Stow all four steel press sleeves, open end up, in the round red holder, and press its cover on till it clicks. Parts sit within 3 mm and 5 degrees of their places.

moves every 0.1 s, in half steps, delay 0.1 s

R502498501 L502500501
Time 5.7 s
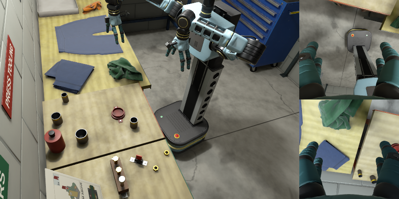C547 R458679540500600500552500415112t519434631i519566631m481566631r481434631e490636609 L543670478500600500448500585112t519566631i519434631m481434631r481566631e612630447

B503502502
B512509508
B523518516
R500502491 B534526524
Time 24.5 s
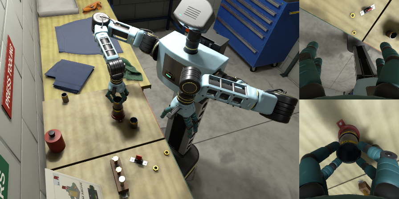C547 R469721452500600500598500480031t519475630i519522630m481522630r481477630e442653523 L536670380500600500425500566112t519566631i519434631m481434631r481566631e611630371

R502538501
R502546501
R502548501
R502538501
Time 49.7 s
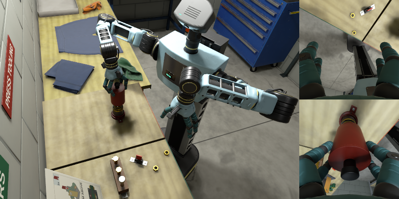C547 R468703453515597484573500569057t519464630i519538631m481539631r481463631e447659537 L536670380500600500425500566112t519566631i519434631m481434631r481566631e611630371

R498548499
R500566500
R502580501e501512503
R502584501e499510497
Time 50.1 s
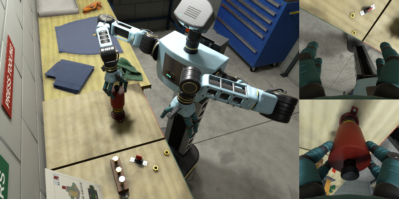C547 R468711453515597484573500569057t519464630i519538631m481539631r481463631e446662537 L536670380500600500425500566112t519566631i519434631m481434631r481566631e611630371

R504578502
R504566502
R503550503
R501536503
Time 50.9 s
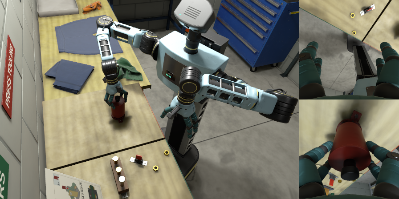C547 R468728453515597484573500569057t519464630i519538631m481539631r481463631e446664536 L536670380500600500425500566112t519566631i519434631m481434631r481566631e611630371

R503518499
R503522499
hold
hold
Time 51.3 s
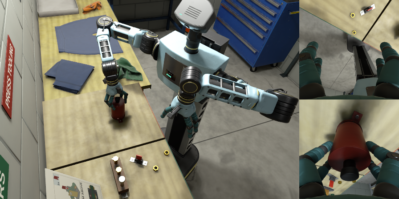C547 R468730453515597484573500569057t519464630i519537631m481539631r481463631e446664536 L537670380500600500425500566112t519566631i519434631m481434631r481566631e611630371

hold
R502510501
R501502503
R501498503
R501496503
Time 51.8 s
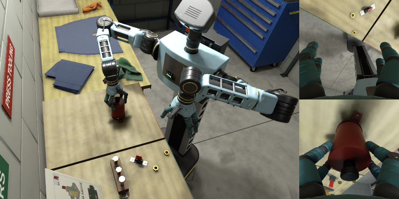C547 R468729453515598484573500569057t519464630i519537631m481539631r481463631e446664536 L536671380500600500425500566112t519566631i519434631m481434631r481566631e611630371

hold
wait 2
R502496501t499517497i500473494m500472494r500527494
R502492501t500501500i500501500m500501500r500501500
R502480501t500498500i500502500m500502500r500498500
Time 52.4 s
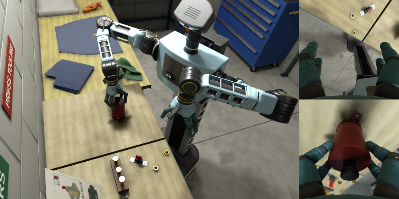C547 R468729453515598484573500569059t519463630i519538631m481539631r481462631e446664536 L536670380500600500425500566112t519566631i519434631m481434631r481566631e611630371

R501462503t500496500i500503500m500504500r500496500
R503428503t500490500i500509500m500509500r500490500
R504402502t499483500i500516500m500515500r500484500
R504388502t499488500i500512500m500511500r500488500
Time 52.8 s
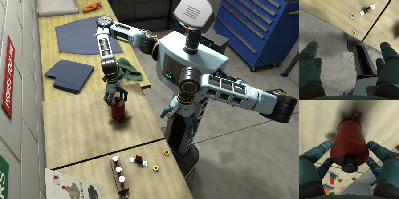C547 R468724453515597484573500569068t520458631i519542631m481544631r481458631e446663537 L536670380500600500425500566112t519566631i519434631m481434631r481566631e611630371

R502384501i500506500m500505500r500494500
R502402501
R502426501t500500501m500499500
R504456502
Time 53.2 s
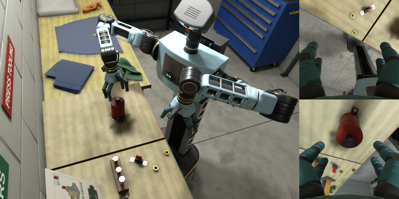C547 R468707453515597483573501569091t519446631i519553631m481554631r481447631e447660537 L536670380500600500425500566112t519566631i519434631m481434631r481566631e611630371

Rt500501500
R502492501
hold
hold
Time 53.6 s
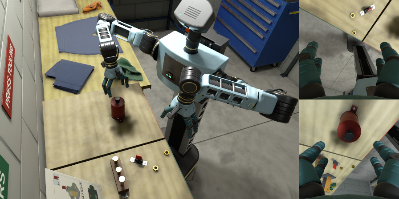C547 R468701453515597484573500569090t519447631i519553631m481554631r481447631e446659536 L536670380500600500425500566112t519566631i519434631m481434631r481566631e611630371

hold
hold
hold
hold
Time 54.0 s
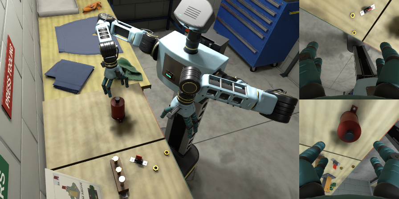C547 R468701453515597484573500569090t519447631i519553631m481554631r481447631e446659536 L536670380500600500425500566112t519566631i519434631m481434631r481566631e611630371

hold
hold
hold
hold
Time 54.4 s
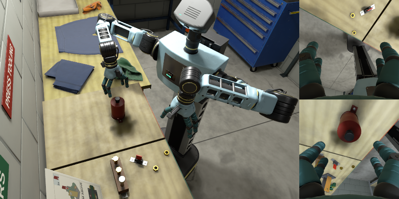C547 R468701453515597484573500569090t519447631i519553631m481554631r481447631e446659536 L536670380500600500425500566112t519566631i519434631m481434631r481566631e611630371

done
